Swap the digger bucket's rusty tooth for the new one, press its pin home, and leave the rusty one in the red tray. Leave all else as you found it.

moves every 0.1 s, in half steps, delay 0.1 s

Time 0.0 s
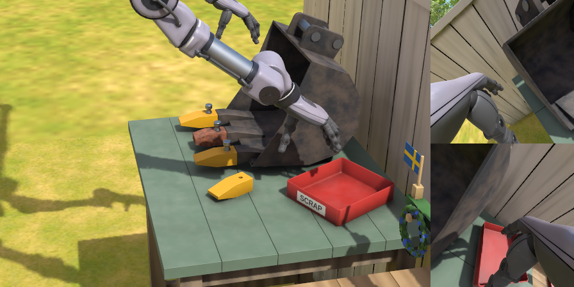C527 R556687619500600500598500520096t515488623i526605624m505606625r484606622l460602603e474590590 L519667746500600500402500480096t515512623i526395624m505394625r484394622l460398603e422603710

hold
R497496503500496500500t500503501i500497501m500496500r500496500l501497501 L494498492500508500500t500497501i500503501m500504500r500504500l501503501
R491488505500490500500t500507501i499493501m500493500r501493500l501495503 L484494477502518499500t500493501i499507501m500507500r501507500l501505503
R481478508500484500500t500510501i499490501m500490500r501490500l502493503 L470490460500532497500t500490501i499510501m500510500r501510500l502507503
R473470511500478500500t500511500i499490500m500489500r501490500l501494503 L458486441500544497500t500489500i499510500m500511500r501510500l501506503
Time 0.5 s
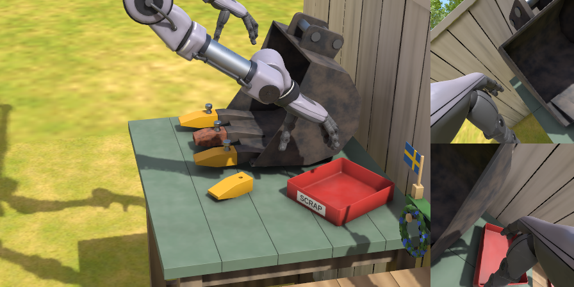C527 R554685620500600500596500527089t515495624i525598626m505600625r485599622l461597606e467594588 L516666742501600500400501492089t515505624i525402626m505400625r485401622l461403606e418605710

R471464515500474500500t500511500i499490500m500489500r501489500l501495502 L453484435500552497500t500489500i499510500m500511500r501511500l501505502
R471460518500470500500t500511500i499490500m500489500r501489500l501495502 L453482432500554497500t500489500i499510500m500511500r501511500l501505502
R468458518500468500500t500509500i500496500m500498500r501494500l501493502 L452482431502556496500t500489500i499511500m500511500r501511500l502507502
R467460519501470502500t501529497i499486499m500493499r500496500l502493502 L452482431500554497500t500489500i499510500m500511500r501511500l502509502
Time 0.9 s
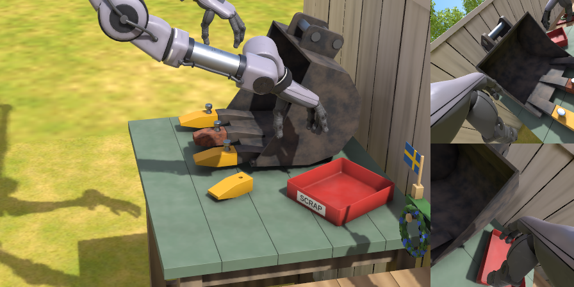C527 R548677624500600499589500546064t515508624i524587626m505587625r486586622l463590608e457600585 L506662728504600502405503530062t515492624i524415626m505414625r486414622l463410608e407607708

R467460519501470502500t500502500i500499500m500498500r500499500 L456486430499556496500t500489500i499510500m500511500r501511500l502510501
R468462518500468500500t500503500i500497500m500497500r500498500 L465488431499556496500t500493500i500503500m500502500r500505500l502509500
R465468518500468500500t499487501i500504500 L475492430499556498500t502474494i499513497m500507498r500504500l502508500
R462472520501470502500 L482496427499556498500t500501500i500503500m500502500l500499500
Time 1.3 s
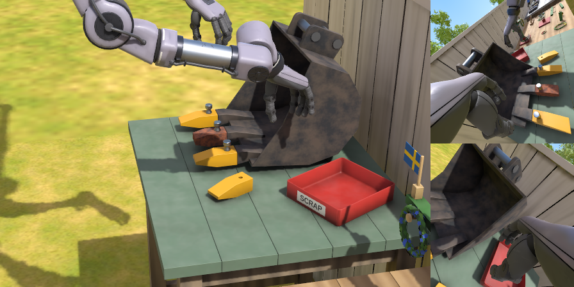C527 R541669628500600499576500565054t515515624i524583626m505585625r486585622l464585610e451603583 L498660713507600500424505565039t516478624i523424625m505423625r487423622l465422609e403608704

R459478523501470502500 L497500426497556497500t499503500m500503500l500501500
R458486524501470502500t500498500 L508506427497554497500l500502500
R456492525501470502500 L522512428497554497500l501504500
R454496526500468500500 L529516428497554497500
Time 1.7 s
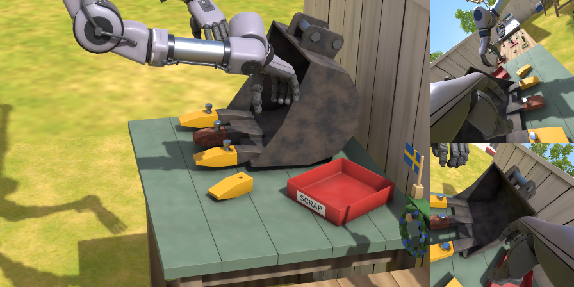C527 R531665633500600500559500580060t515510625i524584625m505585625r486584622l464585610e446605584 L499661697509600496456508590040t515481624i523426626m505426625r487425622l466424609e412607697

R458500524500472500500 L533516430499552498500
R462500520501476502500 L533516430499552498500
R470500517501480502500 L529514441497542497500
R479500512500486500500 L520510461499528498500
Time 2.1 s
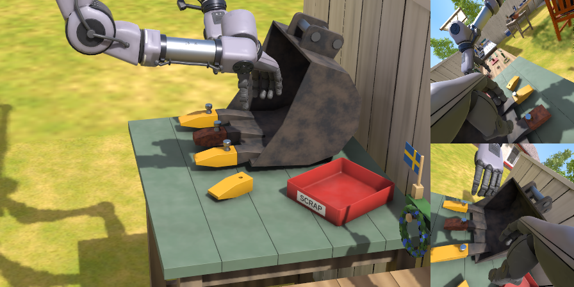C527 R524665637500600500544500590060t515510625i524584625m505585625r486584622l464585610e442606586 L506664683508599491491509599040t515481624i523426626m505426625r487425622l466425610e428603690

R486500508500492500500 L508506481500516500500
hold
hold
L500500500
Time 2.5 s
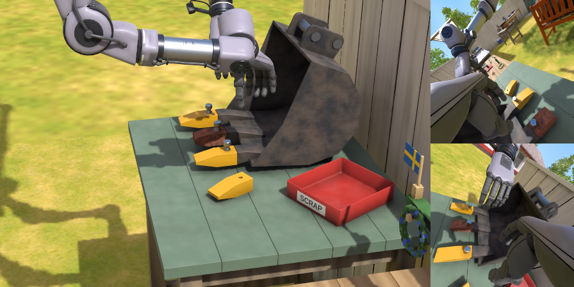C527 R522665638500600500541500591060t515510625i524584625m505585625r486584622l464585610e442606586 L507665681508599491498509600040t515481624i523426626m505426625r487425622l466425610e432601689

hold
R500506500 L500504500
R500518500e500516500 L500516500e500516500
R500532500e500534500 L500532500e500534500
R500544500e500544500 L500546500e500544500
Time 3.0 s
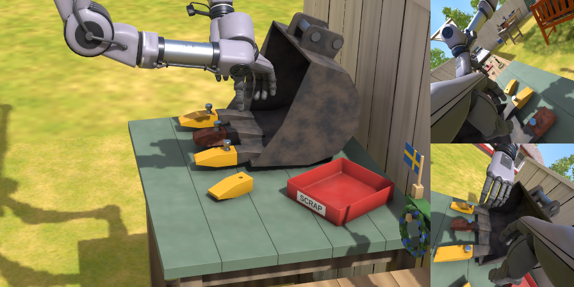C527 R522669638500600500541500591060t515510625i524584625m505585625r486584622l464585610e442609586 L507669681508599491498509600040t515481624i523426626m505426625r487425622l466425610e432604689

R500552500e501544502 L500552500e501542502
R500552500e501544502 L500552500e501544502
R500546500e500542500 L500546500e500544500
R500542500e500542500 L500542500e500542500
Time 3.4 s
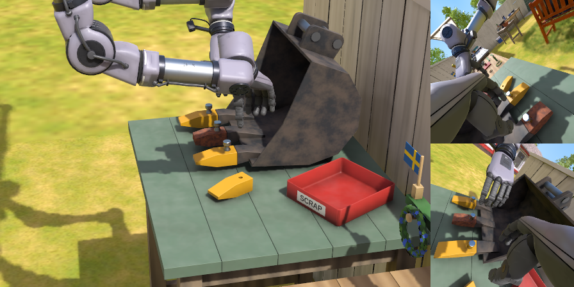C527 R522680638500600500541500591060t515510625i524584625m505585625r486584622l464585610e442618586 L507679681508599491498509600040t515481624i523426626m505426625r487425622l466425610e432614689

R500540500e500542500 L500540500e500542500
R500540500e500542500 L500540500e497542500
R500538500e500542500 L500538500e497544500
R500530500e499542498 L500530500e496544498
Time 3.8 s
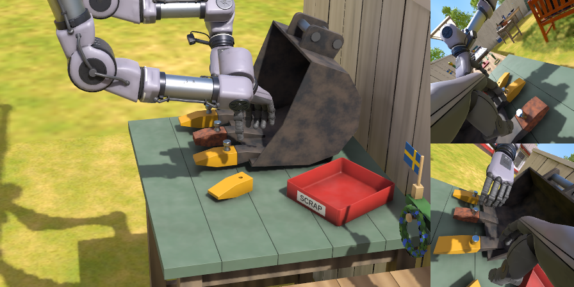C527 R522688638500600500541500591060t515510625i524584625m505585625r486584622l464585610e442627586 L507688681508599491498509600040t515481624i523426626m505426625r487425622l466425610e432623689

R500516500e499528498 L500516500e496528498
hold
hold
hold
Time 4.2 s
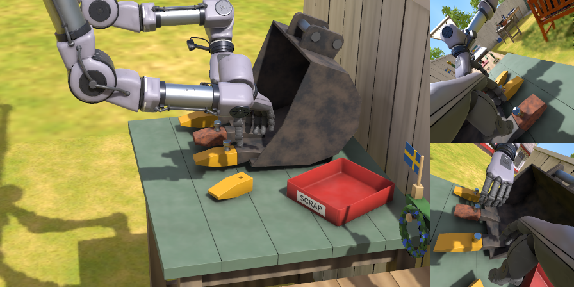C527 R522690638500600500541500591060t515510625i524584625m505585625r486584622l464585610e442631586 L507690681508599491498509600040t515481624i523426626m505426625r487425622l466425610e432626689

hold
L496520498i500502500r500501500
R500500500 L495542497t500496501i500503500m500504501r500504500l501503500
L495552497t501496500i500503499m500501500
